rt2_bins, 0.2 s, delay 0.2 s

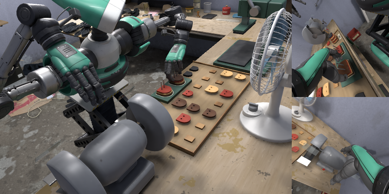R 420 -347 290, -1 0 -100, 100 0 -1, 96, tips 15 -12 123, 21 106 124, 4 106 125, -13 107 122, -28 104 102. L 367 153 64, 16 -3 -99, -1 100 -3, 55, tips 15 -10 125, 24 -79 126, 6 -80 125, -10 -42 56, -22 -41 51. Base. Camera 919 -663 637, -56 61 -57, 78 62 -11

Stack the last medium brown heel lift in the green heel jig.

0 128 128 128 128 128 128 0 128 128 128 128 128 128 128 128 128 128 128 128 128 128 128 151 102 126 127 136 126 65 128 126 128 128 128 128 128 128 128 128 128 128 128 128 128 128 128 128
